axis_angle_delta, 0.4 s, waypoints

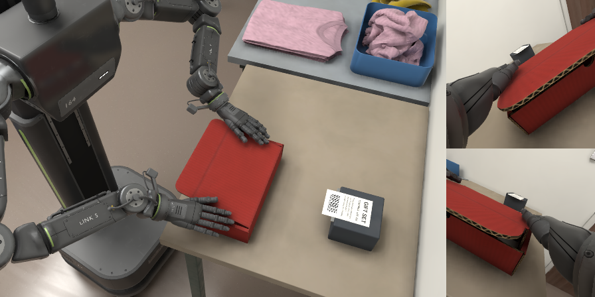R 494 -52 823, 17 44 -88, 93 23 29, 25, tips 48 86 63, 23 119 84, 3 129 85, -15 121 82, -34 103 71. L 451 195 827, 32 -20 -92, -95 -8 -31, 24, tips 48 -87 63, 23 -121 81, 3 -127 89, -15 -121 82, -33 -103 72. Base. Camera 825 -463 1760, -34 52 -79, 84 54 0

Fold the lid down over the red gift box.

right position: 0.1 -0.4 0.2; rotation: -0.96 -0.19 0.19 4.7; gripper: 2.4; thumb: 0.0 0.1 -0.1; index: 0.0 0.0 0.0; ring: 0.0 0.0 0.0; little: 0.0 0.0 0.0
left position: 0.6 -3.4 -0.9; rotation: 0.91 0.33 -0.25 14.1; gripper: 2.4; thumb: -0.1 0.0 0.0; index: 0.0 0.0 0.0; middle: 0.1 -0.2 -0.4; ring: 0.0 0.0 0.0; little: 0.0 0.0 0.0
base: 0.0 0.0 0.0
